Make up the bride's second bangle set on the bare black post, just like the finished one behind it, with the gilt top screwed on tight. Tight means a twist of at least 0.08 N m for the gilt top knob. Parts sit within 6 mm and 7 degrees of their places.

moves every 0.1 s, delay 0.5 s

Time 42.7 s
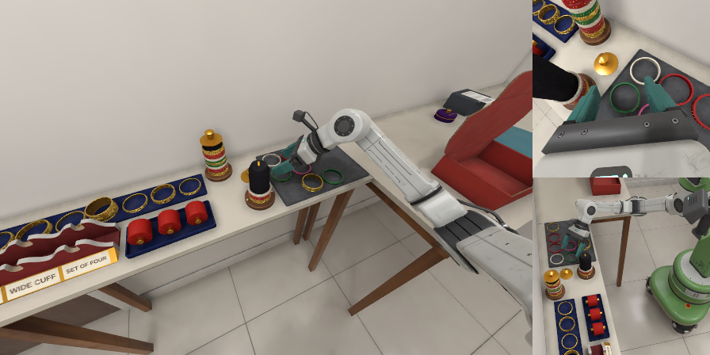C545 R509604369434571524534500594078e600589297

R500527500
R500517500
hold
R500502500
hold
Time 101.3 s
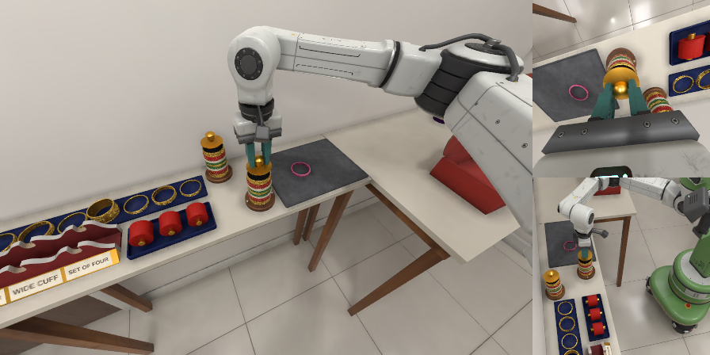C546 R494584344500600500402500478027e575530330

R500502499500555501500
R500502499500555501500
R500502499500554501500
R500502499500554500500
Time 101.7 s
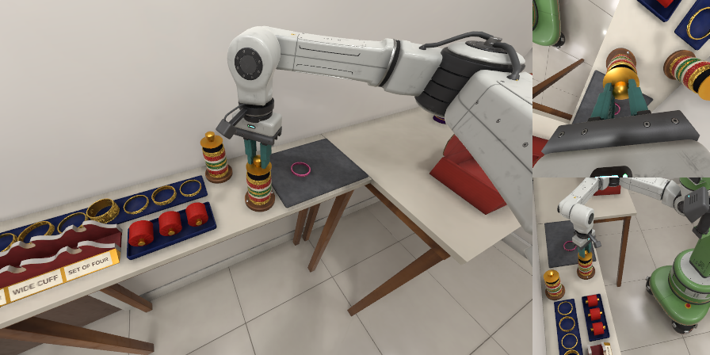C547 R496585344500600500414500551027e577530332

R500502500500555500500
R500502500501555500500
R500502500501555500500
R500502500500555501500
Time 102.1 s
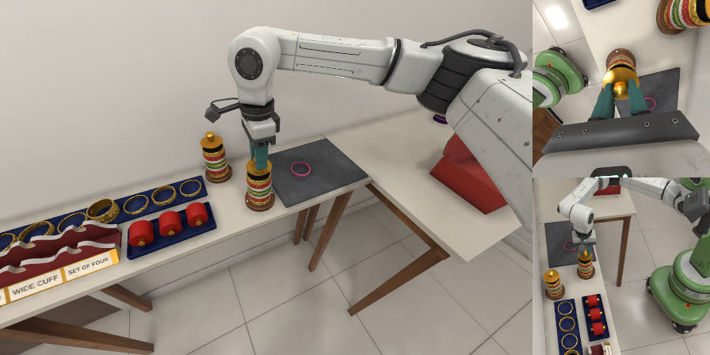C547 R496585344500600500474500597027e577530332

R500502500500554501500
R500502500501554500500
R500502500500555500500
R500502500500555500500
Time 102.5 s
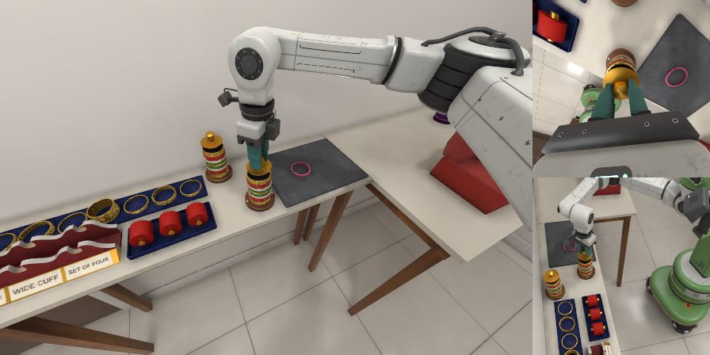C546 R494585343500600500551500586027e575528330

R500502500500555500500
R501502500500555500500
R501502500500554500500
R501502500500554500500
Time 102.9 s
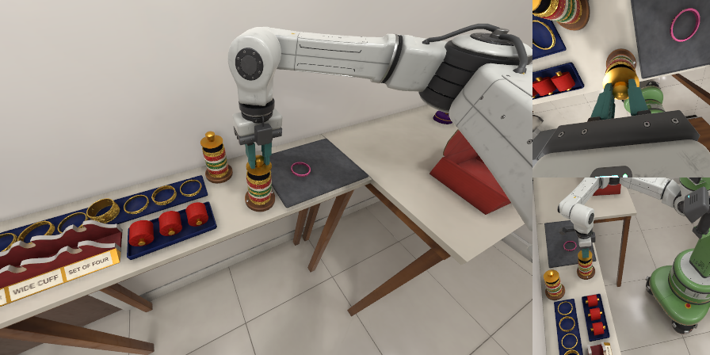C546 R494585343500600500594500535027e575527330

R501502500501555500500
R501502500501551500511
R501502500500533500500
R501502500500514500500
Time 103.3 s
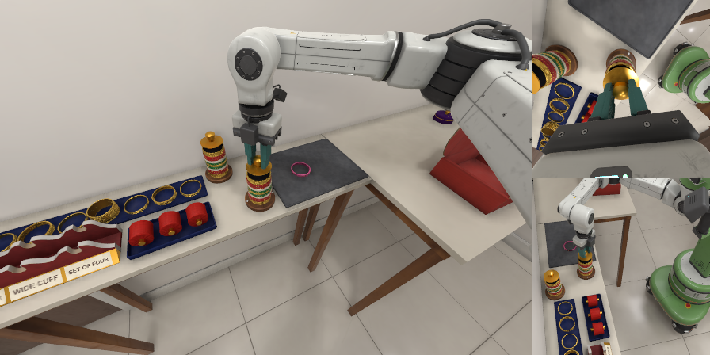C546 R494585343500600500586500450027e575526330

hold
Re499550500
hold
hold
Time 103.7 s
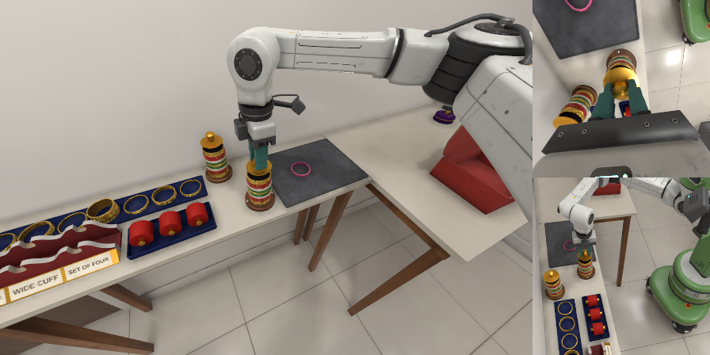C546 R494585343500600500536500407027e575524330

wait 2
R500500500500477500500
R500500500500455500500
R500499500500445500500
R500499499500444500500
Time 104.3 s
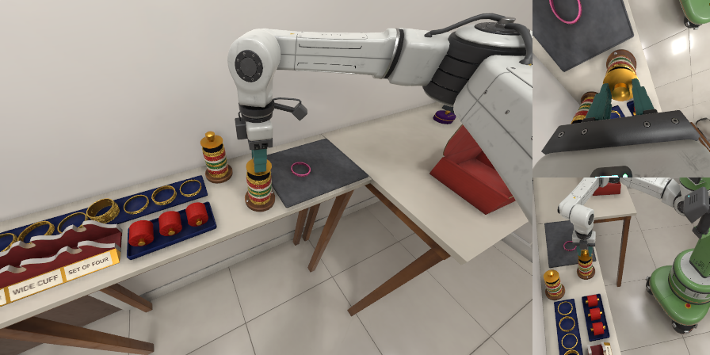C546 R494585343500600500517500401038e575525329

R501500499500444500500
R501500500500444499500
R500499500500444499500
R499499500500444500500
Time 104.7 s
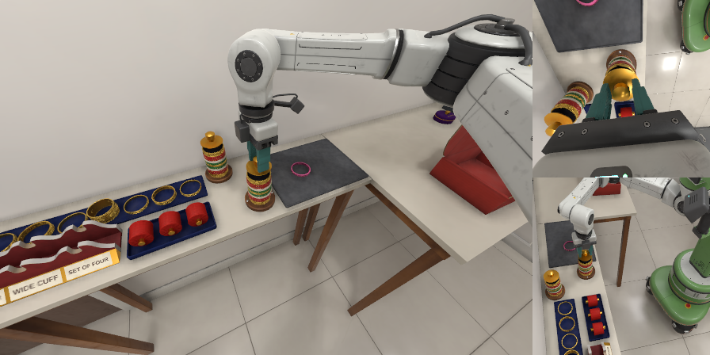C546 R494585344500600500547500412038e575525329

R500500500500445500500
R501500500500445500500e501505500
R500499499500444500500
R500499500500444500500
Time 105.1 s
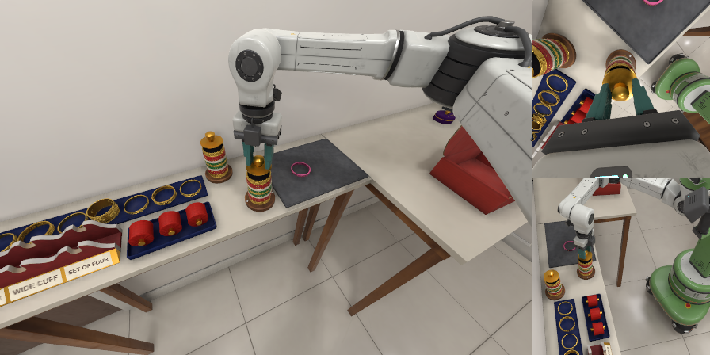C547 R496586344500600500599500486038e578526332

R500499500500444500500
R500500500500444500500
R500500500500444500500
R500499500500444499500
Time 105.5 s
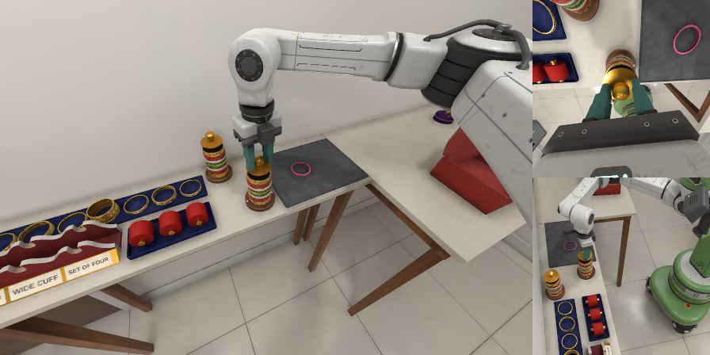C546 R494585343500600500580500560038e575526330

R500499500500445499500
R500499500500445500500
R501500500500444500500
R500500500500444500500
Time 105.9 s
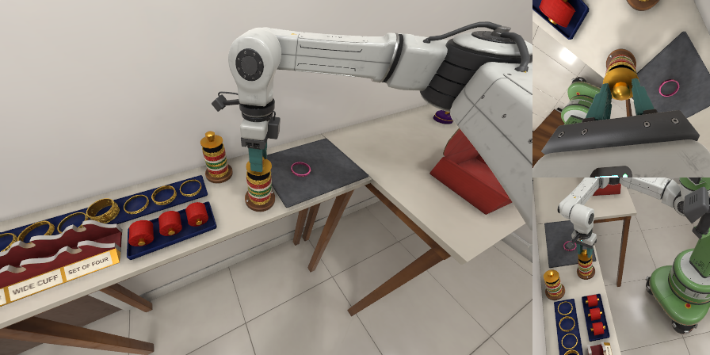C546 R494585343500600500511500599038e575527329

R500500499500444500500e501505500
R500499500500444500500
R500499500500444499500
R500499500500448499500
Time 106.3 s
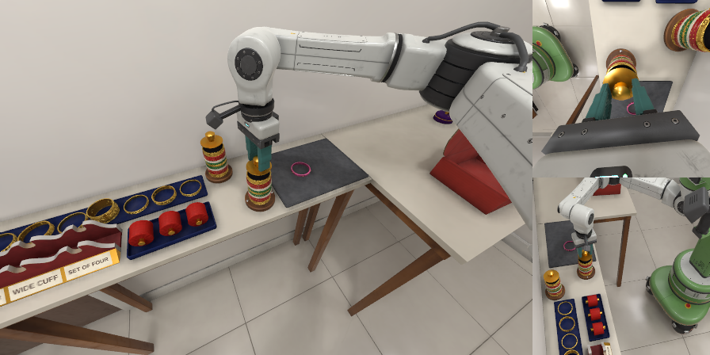C546 R494585344500600500436500577038e575527330

R500500499500467500500
R500500500500488500500
R500500500500498500500
R500499500500500500485
